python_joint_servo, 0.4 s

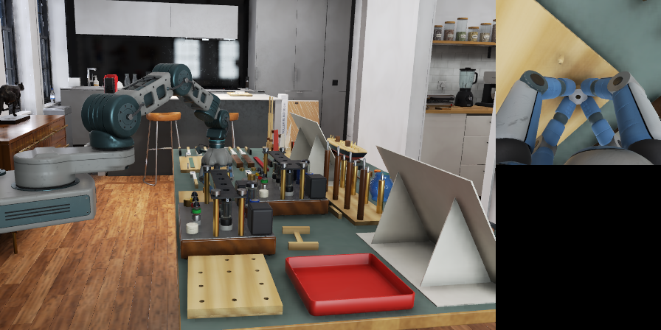R joints 6 -34 63 63 0 54 57, 667 221 30, 0 0 -100, 87 -49 0, 16, tips 0 -18 156, 18 0 157, 0 17 157, -18 0 157. Torso joints 592. Base. Camera -113 -1197 470, 53 82 -21, 84 -54 2
arm.servo_j([0.102, -0.599, 1.095, 1.105, 0.004, 0.942, 1.003])
arm.gripper.move(0.016)
arm.move_thumb(0.000, -0.018, 0.156)
arm.move_index(0.018, 0.000, 0.157)
arm.move_middle(0.000, 0.017, 0.157)
arm.move_ring(-0.018, 0.000, 0.157)
torso.move(0.592)
base.move(0.000, 0.000, 0.000)

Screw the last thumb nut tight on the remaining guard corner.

arm.servo_j([0.214, -0.707, 0.977, 1.184, -0.005, 0.977, 0.881])
arm.gripper.move(0.002)
arm.move_thumb(0.000, 0.003, 0.143)
arm.move_index(-0.016, 0.000, 0.134)
arm.move_middle(0.000, -0.014, 0.134)
arm.move_ring(0.015, 0.000, 0.134)
